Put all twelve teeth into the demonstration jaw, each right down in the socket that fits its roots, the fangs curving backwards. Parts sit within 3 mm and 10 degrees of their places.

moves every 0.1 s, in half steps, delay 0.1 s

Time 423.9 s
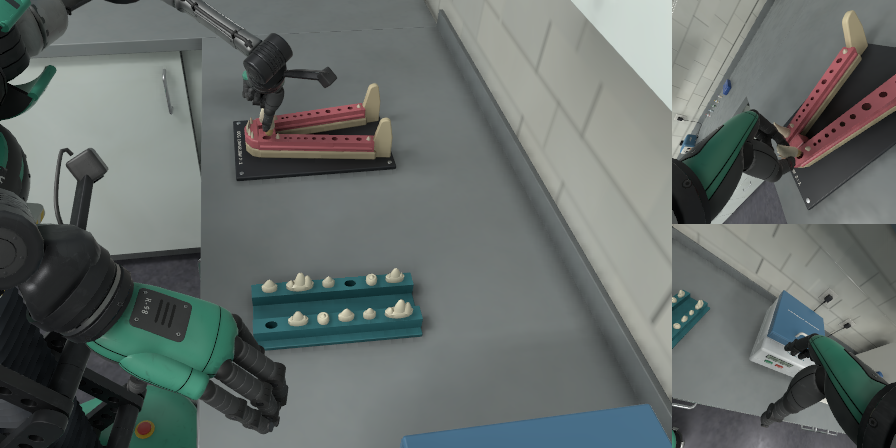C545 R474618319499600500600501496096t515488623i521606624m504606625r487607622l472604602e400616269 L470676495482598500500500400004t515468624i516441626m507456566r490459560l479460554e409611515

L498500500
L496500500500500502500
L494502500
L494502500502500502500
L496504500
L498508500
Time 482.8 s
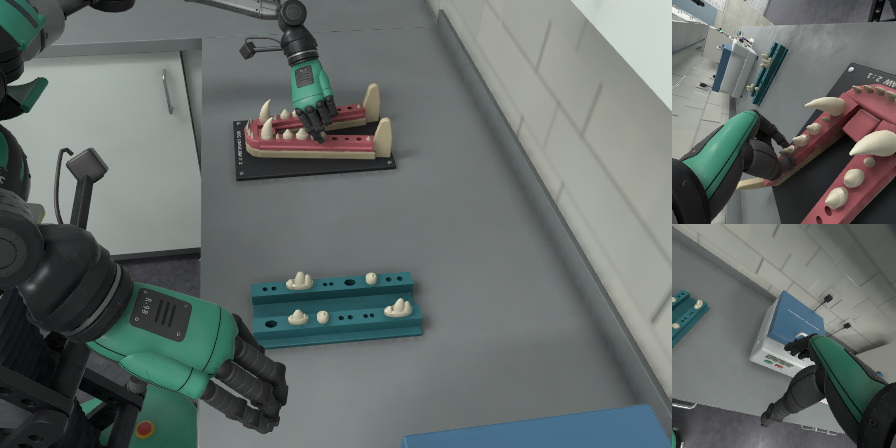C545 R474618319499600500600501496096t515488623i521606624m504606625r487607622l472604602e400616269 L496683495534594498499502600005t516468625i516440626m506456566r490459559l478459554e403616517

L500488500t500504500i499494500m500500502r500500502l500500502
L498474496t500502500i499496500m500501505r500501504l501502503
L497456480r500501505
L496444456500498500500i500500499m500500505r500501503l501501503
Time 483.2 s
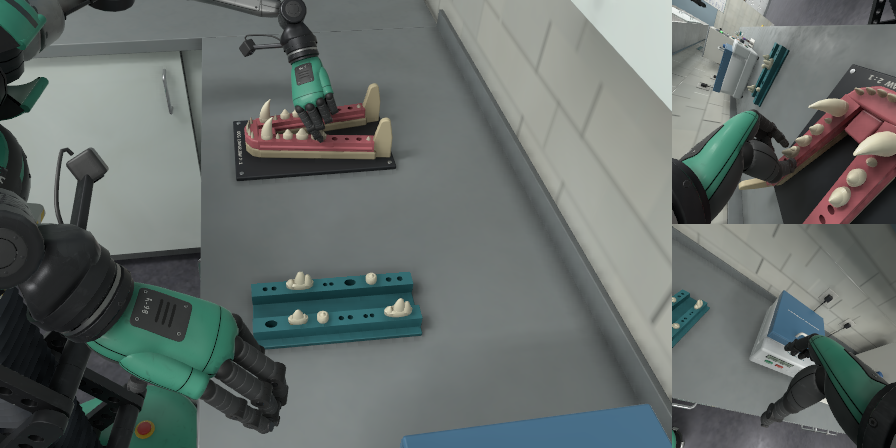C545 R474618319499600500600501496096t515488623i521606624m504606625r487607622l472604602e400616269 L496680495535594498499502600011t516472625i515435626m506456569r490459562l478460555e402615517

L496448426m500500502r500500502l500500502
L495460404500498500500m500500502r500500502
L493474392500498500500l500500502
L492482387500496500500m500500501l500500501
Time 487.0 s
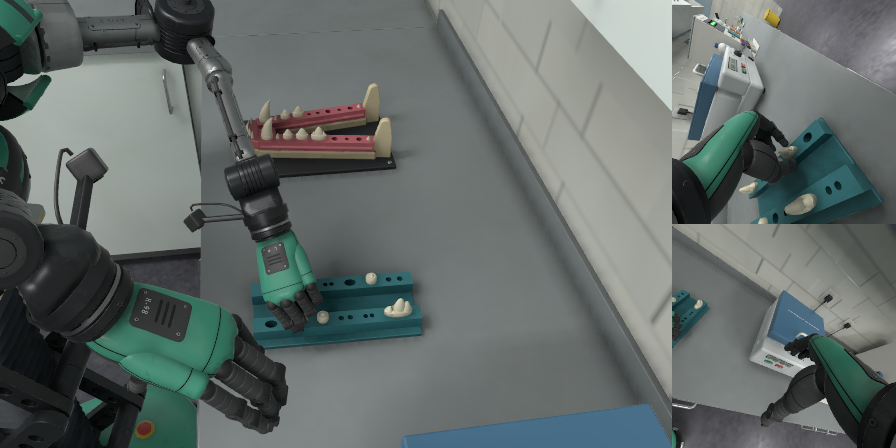C545 R474618319499600500600501496096t515488623i521606624m504606625r487607622l472604602e400616269 L489688389534594503489501599010t516471625i515435625m507457574r490460566l478461559e440623486

L500498500
Lt500496499i500501500
Lt499494499i500504500
Lt499494500
Li500504500
Lt500497500i500504500
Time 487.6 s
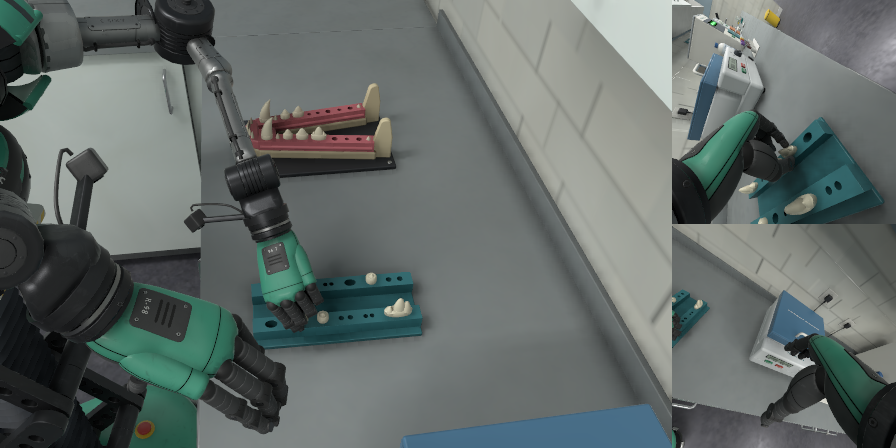C545 R474618319499600500600501496096t515488623i521606624m504606625r487607622l472604602e400616269 L489688389534594503489501599004t515466624i516438625m507457574r490460566l478461559e440623486

Lt500499500i500501500
Lt501495498i501504498m500500499r500500498l500500499
Lt501494498i501505498m500500497r500500497l501500497
L500498500t501493498i501506498r500500497
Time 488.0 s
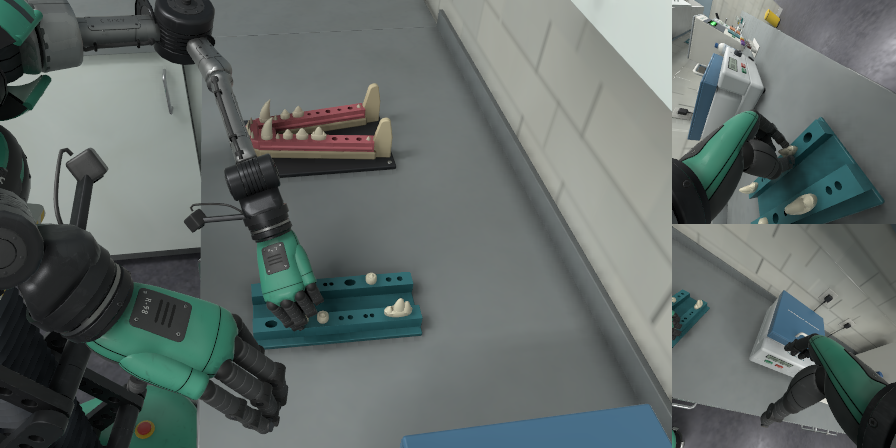C545 R474618319499600500600501496096t515488623i521606624m504606625r487607622l472604602e400616269 L489688389534594503489501599002t515465625i516439625m507457574r490460566l478461559e440623486

L500488500m500500497r500500497l501499497
L500472502m500500497r500500497
L500450506m500500497l500499498
L499432518m500500497r500499498e493466518
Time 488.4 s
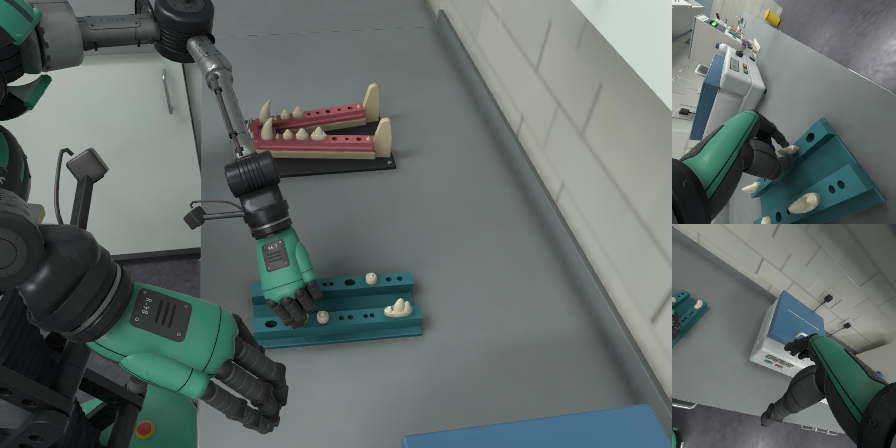C545 R474618319499600500600501496096t515488623i521606624m504606625r487607622l472604602e400616269 L490686389534594503489501599001t515464624i516440625m507457570r490460562l479460555e440622487

L500430548500498500500e476462541
L500440580e457466560
L503456602500496500500
L502468612500496500500
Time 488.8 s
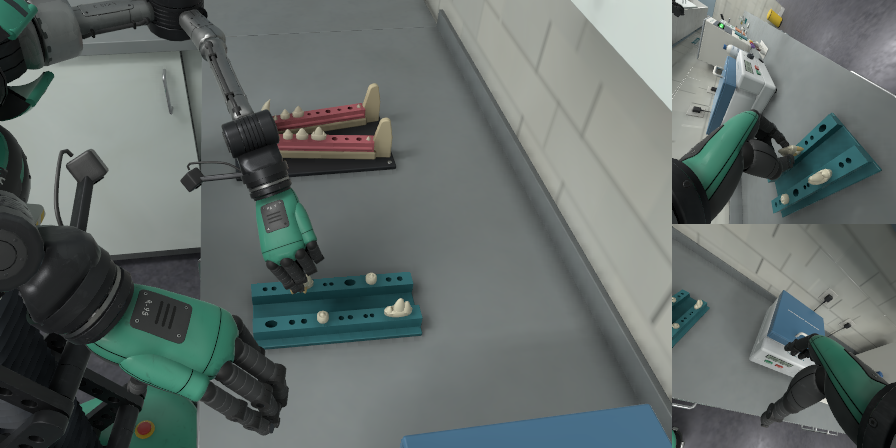C545 R474618319499600500600501496096t515488623i521606624m504606625r487607622l472604602e400616269 L490673398534594503488501599001t515464624i516440625m507456567r490459560l479460554e435615495

L502480614502496502500
L502486614502496502500
L504490614500496502500
L504492614500494500500
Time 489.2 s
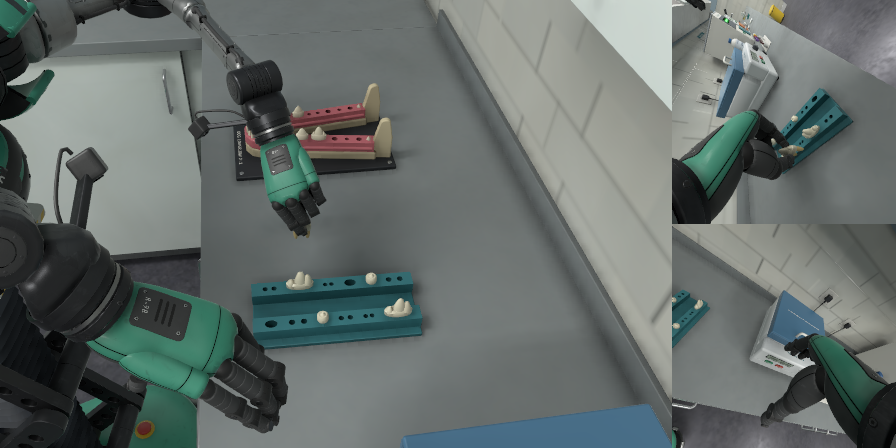C545 R474618319499600500600501496096t515488623i521606624m504606625r487607622l472604602e400616269 L490667421534594504485501599001t515464624i516440625m507456567r490459560l479460554e420613508

L502496614
L502498614502496500500
L504500616500496502500
L504500616500494502500
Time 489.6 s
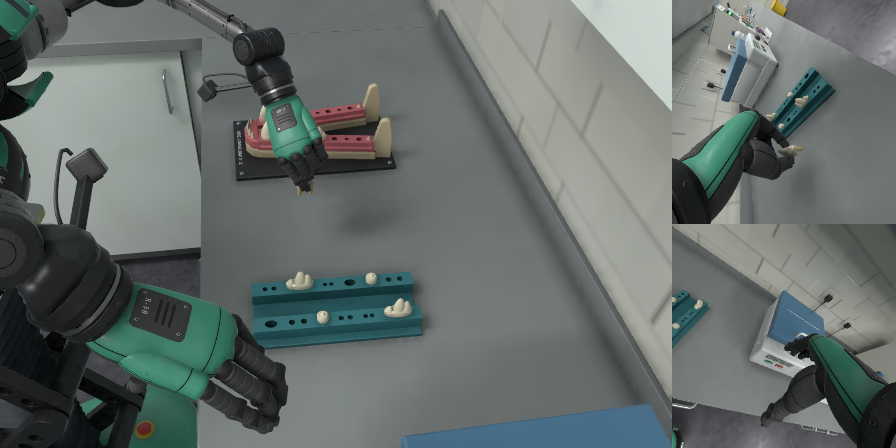C545 R474618319499600500600501496096t515488623i521606624m504606625r487607622l472604602e400616269 L491666444534594505482501598001t515464624i516440625m507456567r490459560l479460554e406613516

L504500614
L502502614502496500500
L502502614502494500500
L502504614
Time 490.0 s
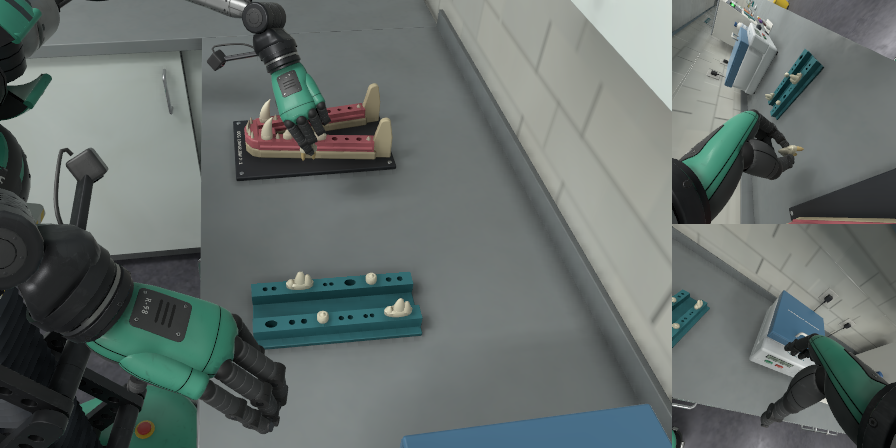C545 R474618319499600500600501496096t515488623i521606624m504606625r487607622l472604602e400616269 L491666468533594506479501598001t515464624i516440625m507456567r490459560l479460554e396612519

L504506614500496500500
L504510614500496500500
L502514614500494500500
L503518610
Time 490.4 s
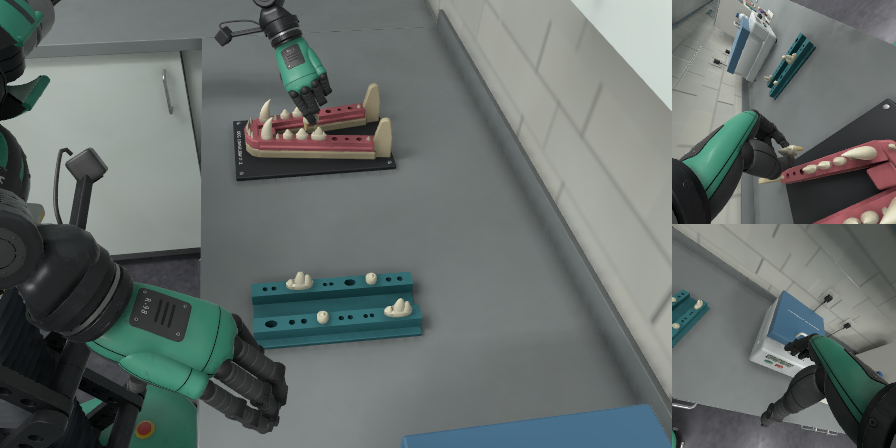C545 R474618319499600500600501496096t515488623i521606624m504606625r487607622l472604602e400616269 L492668492533594507475501597001t515464624i516440625m507456567r490459560l479460554e391612520

L501524598502496500500
L502528580
L501530554
L503528528
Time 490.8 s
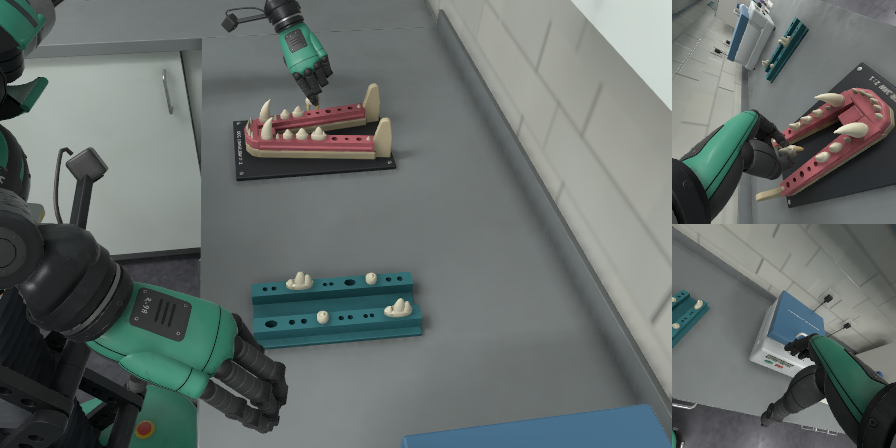C545 R474618319499600500600501496096t515488623i521606624m504606625r487607622l472604602e400616269 L492673512533594509473501596001t515464624i516440625m507456567r490459560l479460554e392612520

L502518510
L500506502500498500500
hold
hold
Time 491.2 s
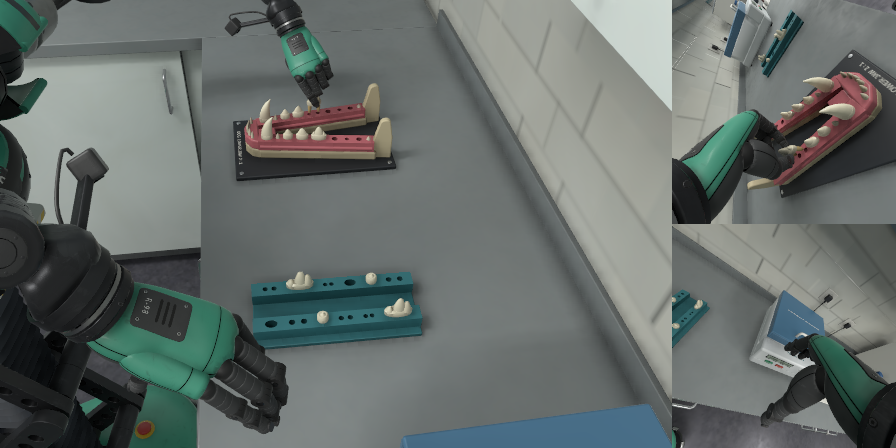C545 R474618319499600500600501496096t515488623i521606624m504606625r487607622l472604602e400616269 L492677516533594509472501596001t515464624i516440625m507456567r490459560l479460554e394613519

hold
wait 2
L500502502
L500506504500500502500
L498508504
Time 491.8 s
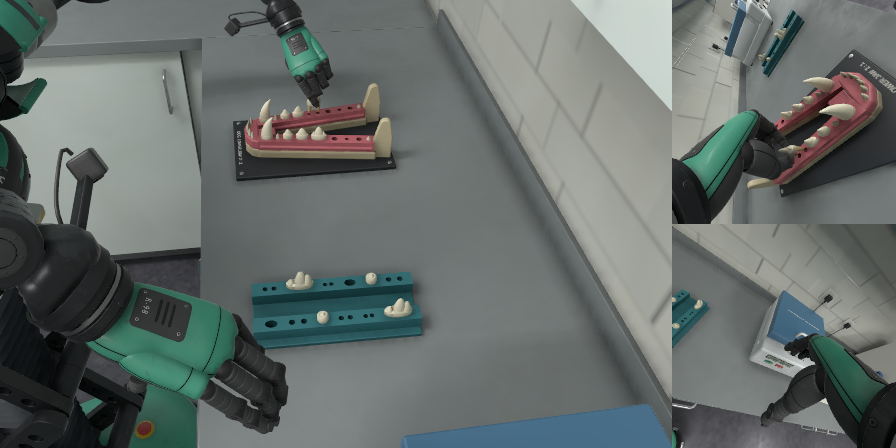C545 R474618319499600500600501496096t515488623i521606624m504606625r487607622l472604602e400616269 L492677517533594509472501596001t515464624i516440625m507456567r490459560l479460554e394613520

L500510502
L500512500
L500516498
L498516500
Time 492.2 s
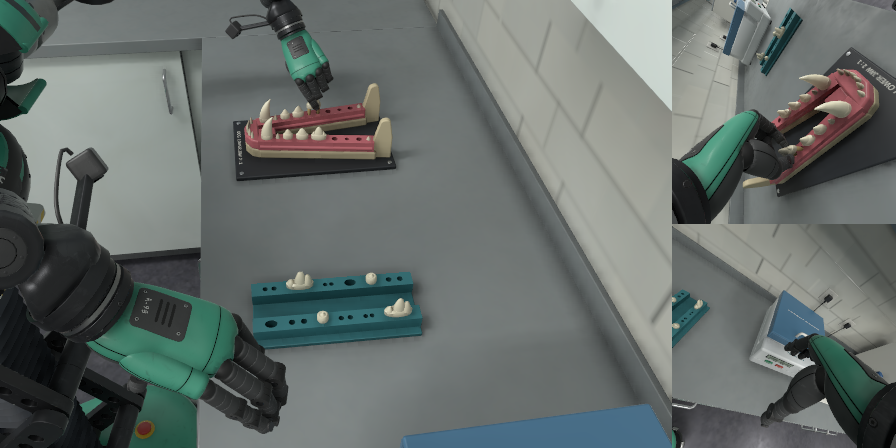C545 R474618319499600500600501496096t515488623i521606624m504606625r487607622l472604602e400616269 L492679517532594509472501596001t515464624i516440625m507456567r490459560l479460554e395614519

L500516500
L500514500
L500512500
hold
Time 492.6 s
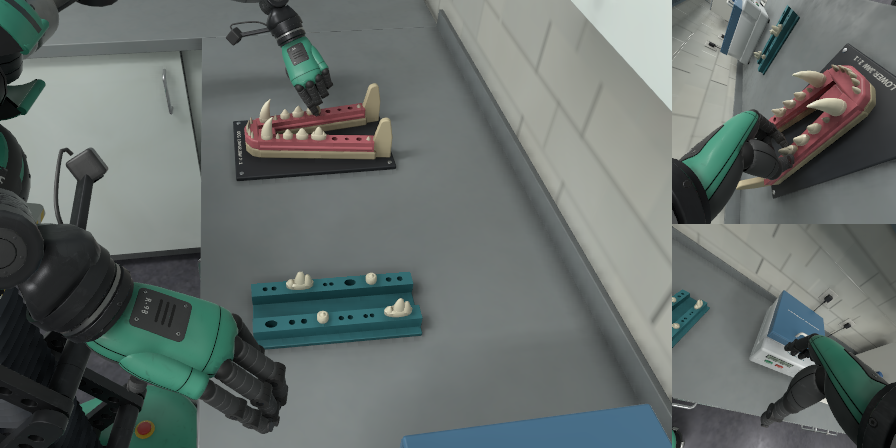C545 R474618319499600500600501496096t515488623i521606624m504606625r487607622l472604602e400616269 L492682517532594509472500596001t515464624i516439625m507456567r490459560l479460554e395615519

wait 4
L500502500
hold
L500502502
hold
hold
L500502500t500496499i500504499r500499499l500500499
L500502500502500500500t500499500i500501500r500500499l500500499
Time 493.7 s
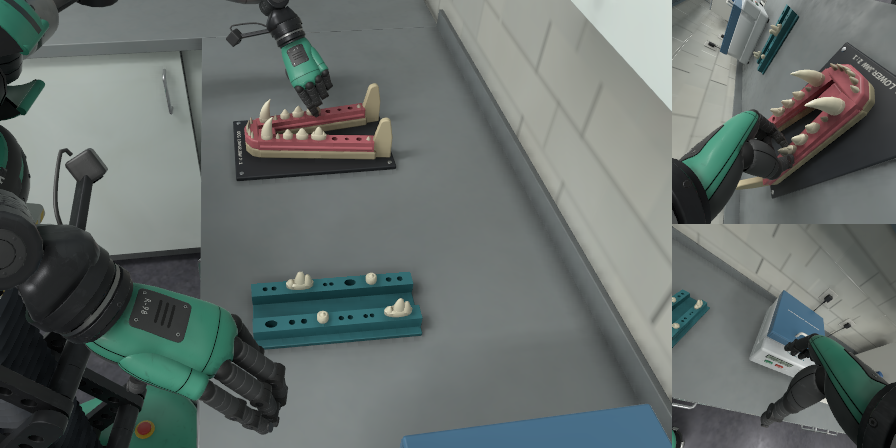C545 R474618319499600500600501496096t515488623i521606624m504606625r487607622l472604602e400616269 L492683517532594509472501596001t515464624i516439625m507456567r490459560l479460554e396615519

Lt500501500i500499500r500501500l500500501
L500502500500500500500t500501500i500499500r500500501l500500501
Lt500502500i500498500
L500498500t500503500i500497500
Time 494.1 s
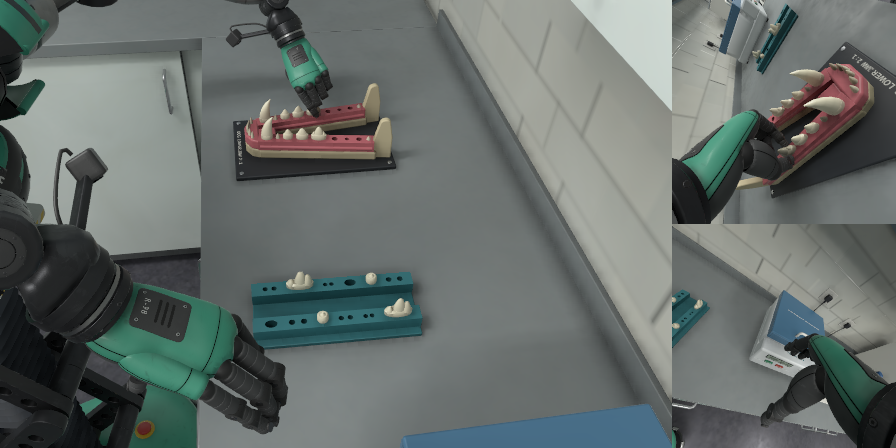C545 R474618319499600500600501496096t515488623i521606624m504606625r487607622l472604602e400616269 L492683517532594509472500596003t514466624i516438625m507456567r490459560l478460554e395615519

L500488500t501507500i500494500m500500501r500500501
L500474498i500493500m500501503r500500502l500500502
L499456480i499497500m500500505
L500448456500502500500t500502500i500501500m500500505r500500502l500500503
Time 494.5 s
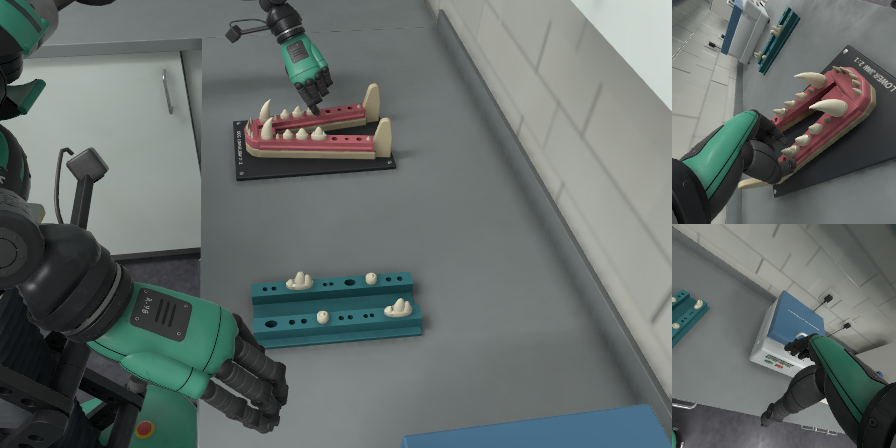C545 R474618319499600500600501496096t515488623i521606624m504606625r487607622l472604602e400616269 L492680517532594509472500596012t515472624i516432625m507457569r491459562l478460556e395614519

L500452426500504502500i500502500m500500502r499500502
L497466402498504504500m499500502
L498478388498504506500r500500502l500500501
L498484384498506506500m500499502
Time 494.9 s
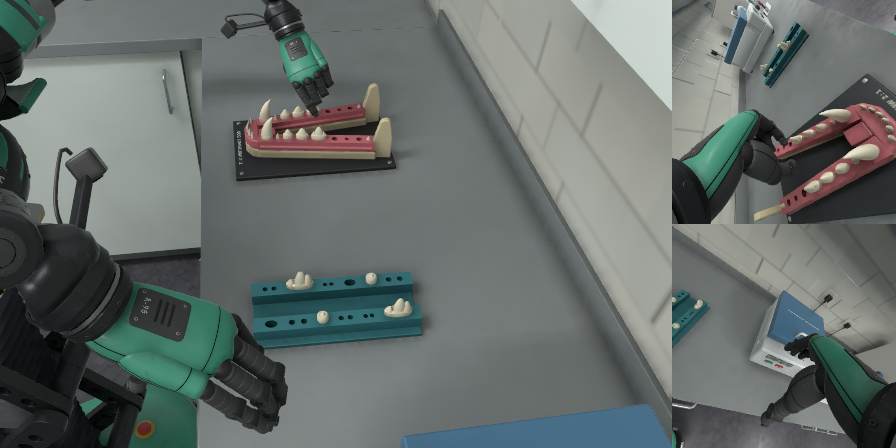C545 R474618319499600500600501496096t515488623i521606624m504606625r487607622l472604602e400616269 L492671500531595508474500597013t515473624i516433625m506457573r490459564l478460558e392612520

L498488384498506506500
L496494384498506506500r500501501l501501501
L498496384498506504500
L498496384498506504500
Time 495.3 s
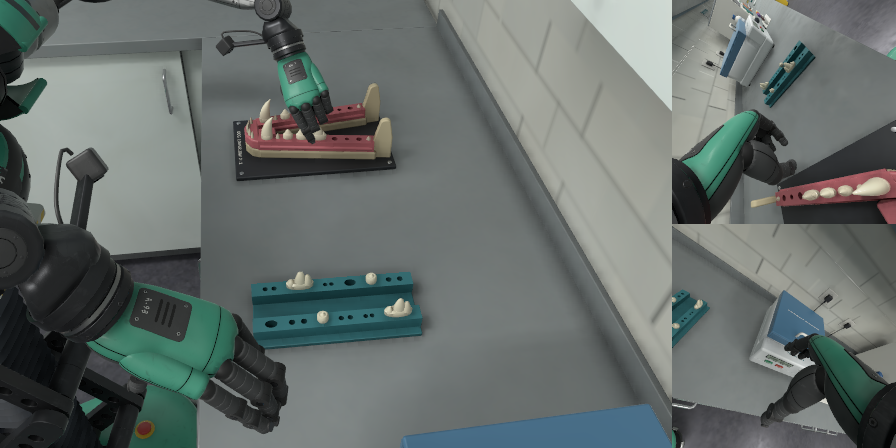C545 R474618319499600500600501496096t515488623i521606624m504606625r487607622l472604602e400616269 L491670476527596506478500598013t515473624i516433625m507456574r490459565l478460559e395613519

L498498384500506506500e545504486
L498500384500506506500e551502483
L498500384498506504500
L496504384498504506500
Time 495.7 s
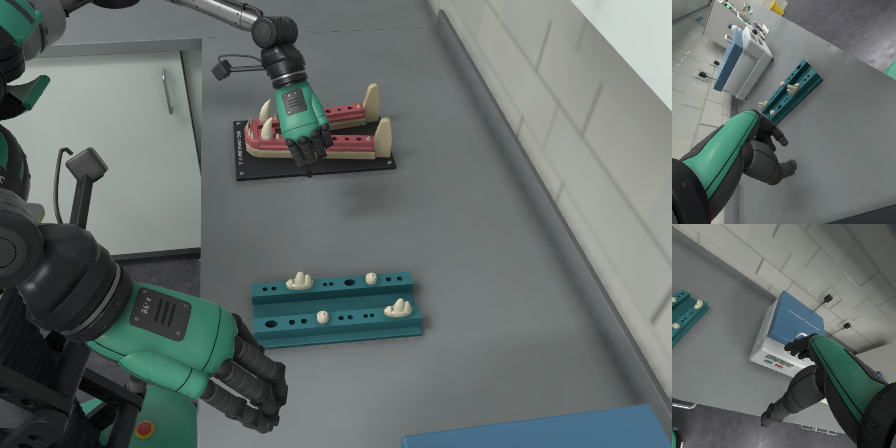C545 R474618319499600500600501496096t515488623i521606624m504606625r487607622l472604602e400616269 L491669452523597505482500598013t515473624i516433625m507456574r490460566l479461559e405614516

L498504384498504506500
L498506384498506504500
L498510384498506504500
L496514388500506504500e567506449
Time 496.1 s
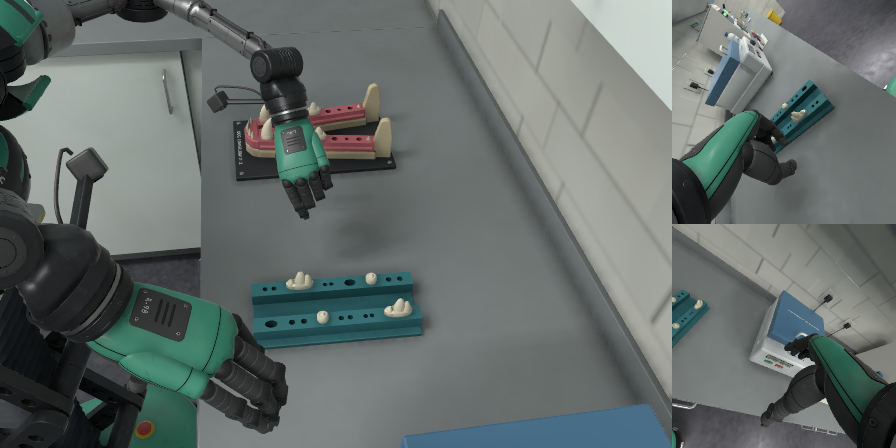C545 R474618319499600500600501496096t515488623i521606624m504606625r487607622l472604602e400616269 L490671428520598503486500599013t515473624i516433625m507456574r490460566l479461559e418617510

L497520398500504504500
L498524414500504502500
L497530442498502502500
L497526470
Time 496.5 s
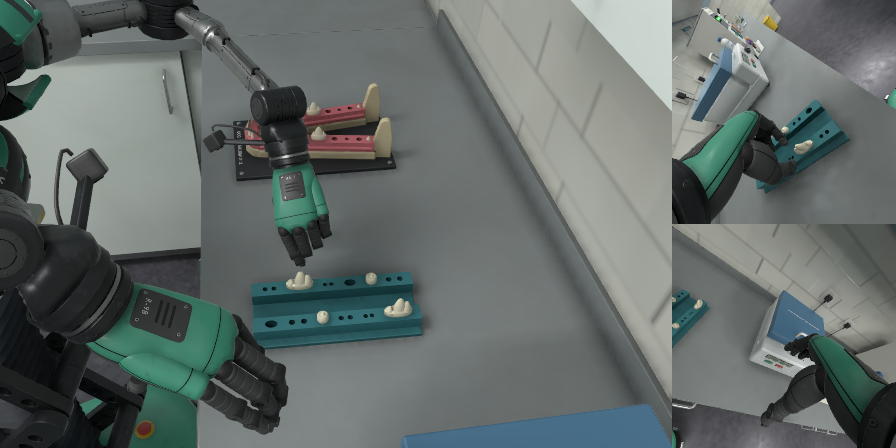C545 R474618319499600500600501496096t515488623i521606624m504606625r487607622l472604602e400616269 L490675408517599502489500599013t515473624i516433625m507456574r490460566l479461559e430619499

L500516490
L500506498
hold
hold
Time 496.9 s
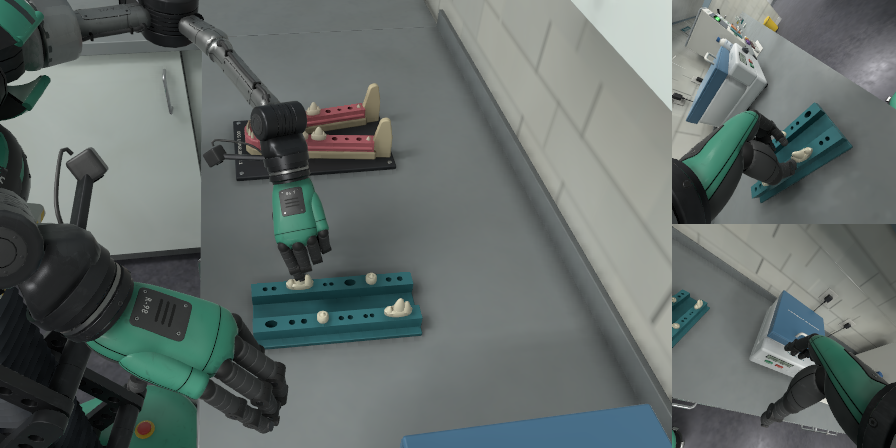C545 R474618319499600500600501496096t515488623i521606624m504606625r487607622l472604602e400616269 L489678406517599502489500599013t515473624i516433625m507456574r490460566l479461559e432621496

hold
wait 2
L500506502
L500516500
L500526500
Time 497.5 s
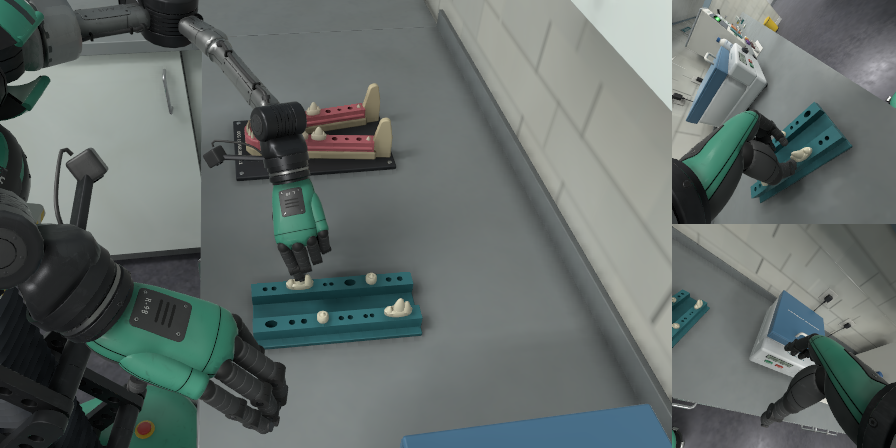C545 R474618319499600500600501496096t515488623i521606624m504606625r487607622l472604602e400616269 L490680406517599501489500599013t515473624i516433625m507456574r490460566l479461559e432622497

L500532500
L500534500
L500530500
L500522500
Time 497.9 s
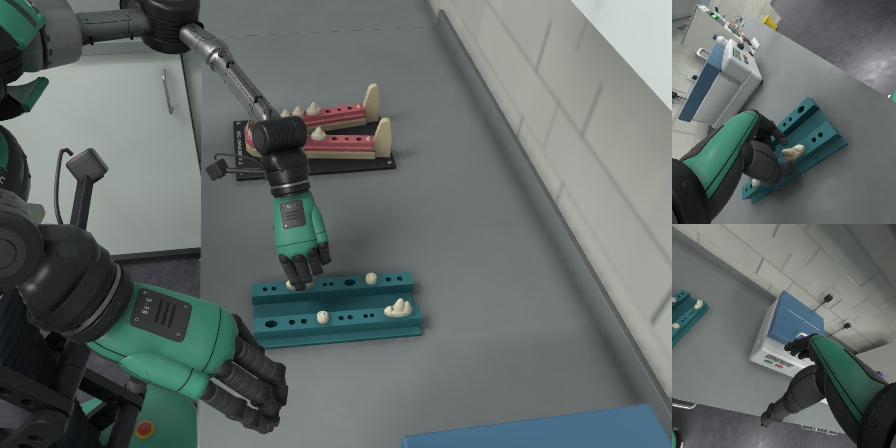C545 R474618319499600500600501496096t515488623i521606624m504606625r487607622l472604602e400616269 L490685406517599502489500599013t515473624i516433625m507456574r490460566l479461559e432624496

L500514500
hold
hold
hold
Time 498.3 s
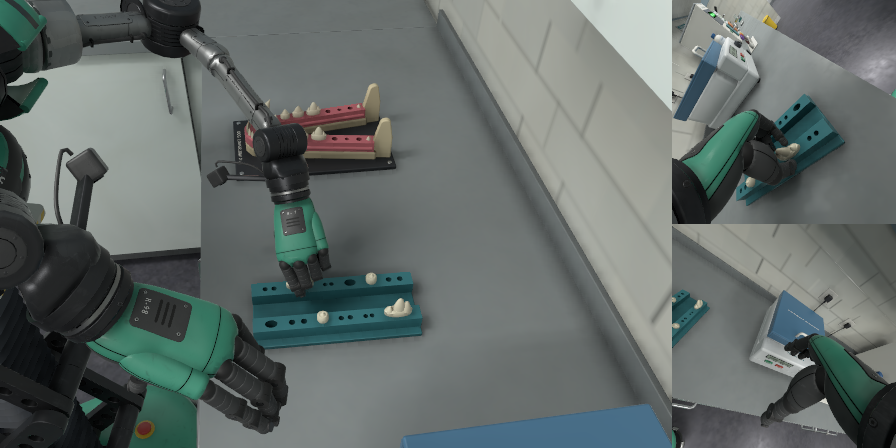C545 R474618319499600500600501496096t515488623i521606624m504606625r487607622l472604602e400616269 L490688406517599501489500599013t515473624i516433625m507456574r490460566l479461559e432625496

hold
hold
L500498500
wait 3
Lt500495500i500503500
hold
Li500503500
Lt500496500i500504500
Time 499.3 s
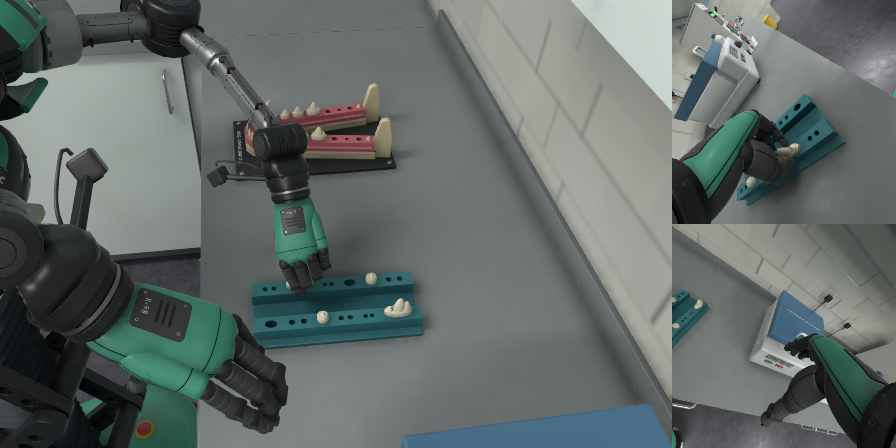C545 R474618319499600500600501496096t515488623i521606624m504606625r487607622l472604602e400616269 L490688406517599501489500599008t515469624i516436625m507456574r490460566l479461559e432625496

Lt500496500
Lt500496500i500504500
Lt500498499i500502499
Lt500495498i500505498m500500497r500500498l500500498
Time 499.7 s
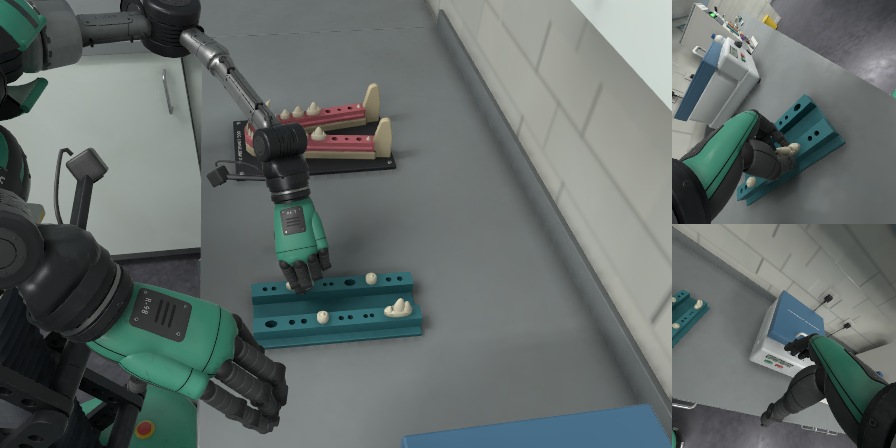C545 R474618319499600500600501496096t515488623i521606624m504606625r487607622l472604602e400616269 L490688406517599501489500599005t515467625i515438626m507456574r490460566l479461559e432625496

L500492500r500500497
L500480500t500494499i501506499m500500497r500500497l501500497
L500460504m500500497r500500497e500478506
L500438510500498500500m500500497r500500497l500500498
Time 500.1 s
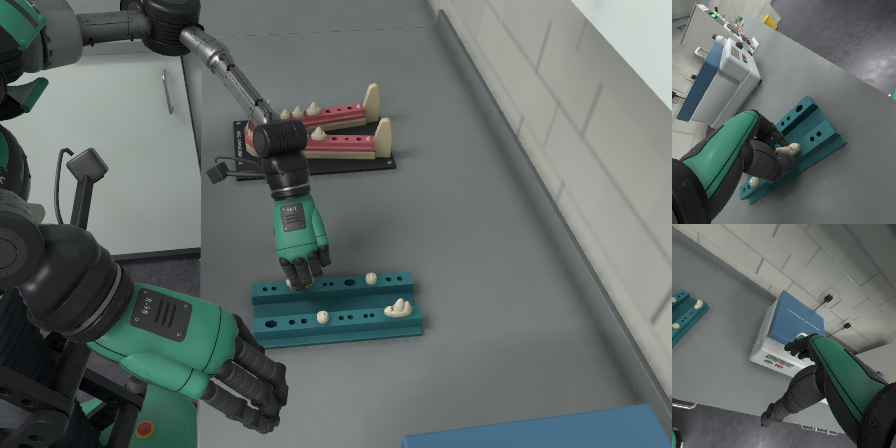C545 R474618319499600500600501496096t515488623i521606624m504606625r487607622l472604602e400616269 L490685406517599501489500599004t515466624i515438625m507456571r490460563l479461557e432624496

L501430524500490500500m500500497l500499498
L504438542500476500500
L505456552500466500500t501494498m500500498r500499499l500499499
L508470550500462500500
